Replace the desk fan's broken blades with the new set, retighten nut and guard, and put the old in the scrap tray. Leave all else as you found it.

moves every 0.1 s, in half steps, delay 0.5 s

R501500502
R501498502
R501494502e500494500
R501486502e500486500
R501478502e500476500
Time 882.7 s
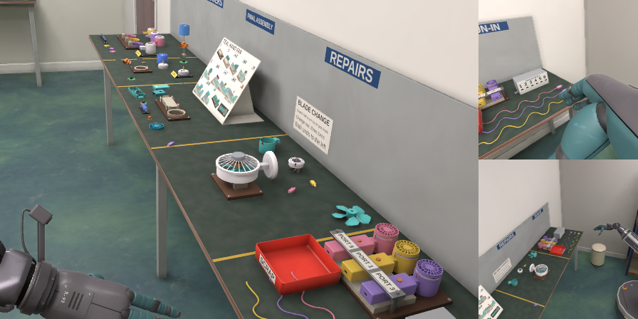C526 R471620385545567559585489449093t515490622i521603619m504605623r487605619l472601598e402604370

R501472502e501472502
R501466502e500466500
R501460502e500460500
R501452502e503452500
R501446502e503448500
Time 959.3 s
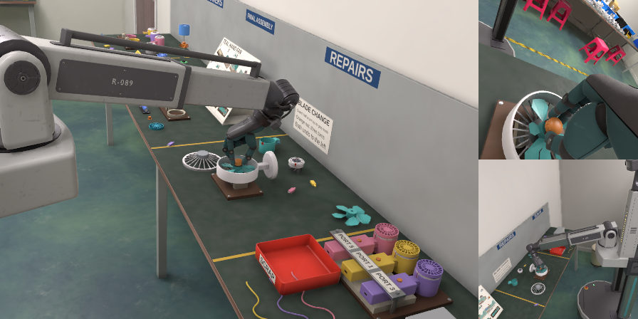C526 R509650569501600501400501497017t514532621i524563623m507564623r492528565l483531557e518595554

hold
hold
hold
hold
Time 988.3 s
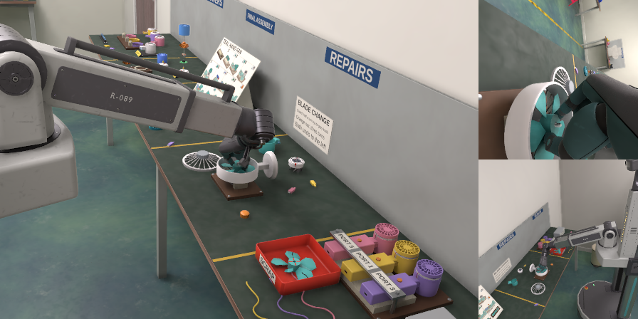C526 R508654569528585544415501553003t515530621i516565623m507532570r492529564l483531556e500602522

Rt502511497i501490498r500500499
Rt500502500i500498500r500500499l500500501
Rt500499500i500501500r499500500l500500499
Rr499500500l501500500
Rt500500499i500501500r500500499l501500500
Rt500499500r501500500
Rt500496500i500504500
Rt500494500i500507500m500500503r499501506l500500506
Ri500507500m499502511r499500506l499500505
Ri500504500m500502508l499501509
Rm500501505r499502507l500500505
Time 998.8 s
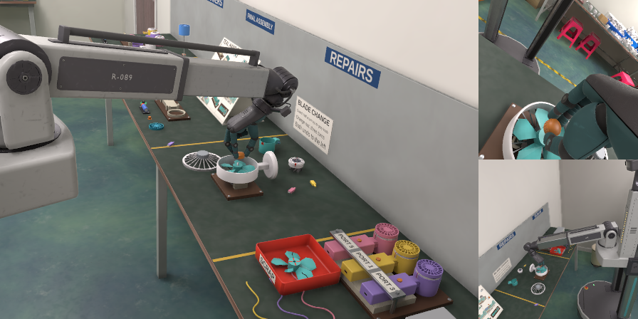C526 R509644567500600500404500472016t515530622i524561623m506561623r492528565l484531557e517590562

hold
R497500497
R495502494
R495506494
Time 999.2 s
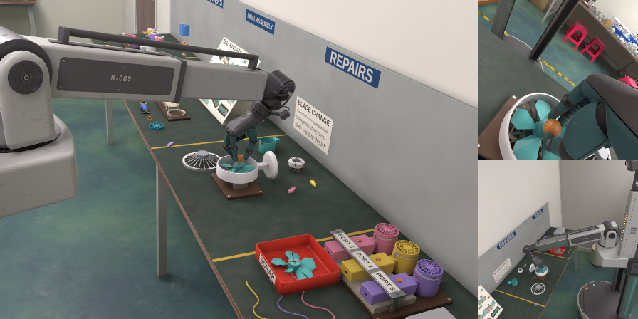C526 R509648569500600500405500468016t515529622i524560622m506560622r492528565l484531557e516593565

R499508496
R502506499
R503506500
R501508502
R500508500
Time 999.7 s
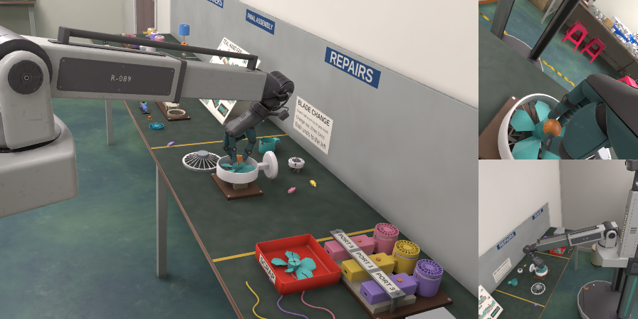C526 R508648569500600500405500468016t515529622i524560622m506560622r492528565l484531557e516594565

R502508499
R502508499t501516495m500494497
R502500499
hold
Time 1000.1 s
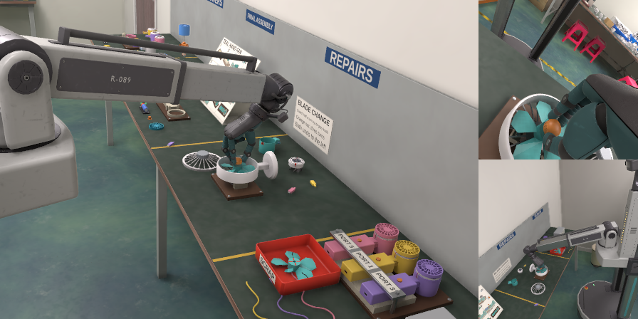C526 R508649568500600500405500468016t515529622i524560622m506560622r492528565l484531557e515595564

hold
hold
hold
hold
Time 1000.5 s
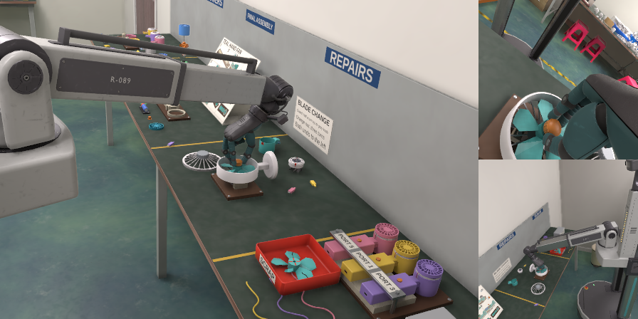C526 R508651568500600500405500468016t515529622i523560622m506559622r492528565l484531557e516596564

R500500500500504500500
R500500500500522500500
R500500500500544500500
R500500500500572500500
R501502502500596500500
R501500502503604500500
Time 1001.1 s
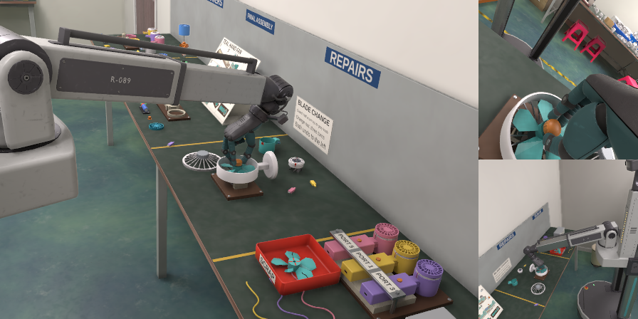C526 R508650569500600500405500469016t515529622i524560622m506560622r492528565l484531557e516596564

R501500502503606500500
R501502502502608499500
R503500500502608499500
R503500500502606499500
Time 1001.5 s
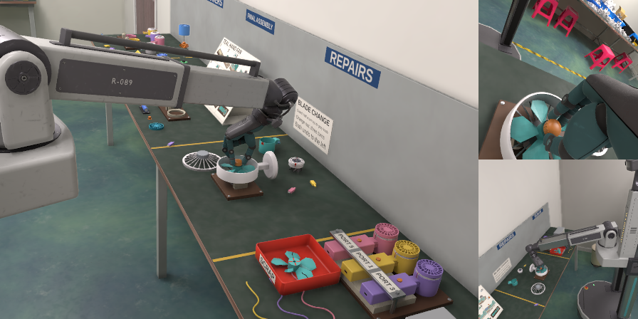C526 R508650569501600499400501510016t514529622i524560622m506560622r492528565l484531557e517596557

R503500500502606499500
R503500500500608497500
R504500499502606496500
R504498499502598496500
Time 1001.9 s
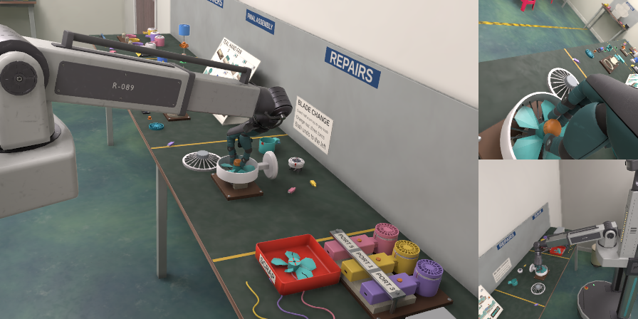C526 R508651569500600499437501578016t514529622i524560622m506560622r492528565l484531557e511595538

R502500499500590497500
R502500499500588497500
R502500499500584497500
R500500500500586497500
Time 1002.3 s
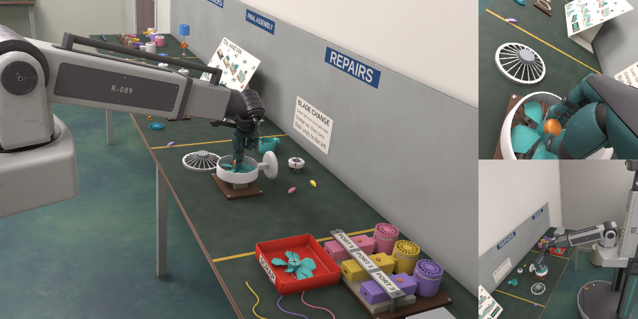C526 R508651569499600498512502599016t514529622i524560622m506560622r492528565l484531557e493594528

R502500499499592498500t504515496r500501498
R504500499499598498500
R504500499499602498500
R502500499499604498500
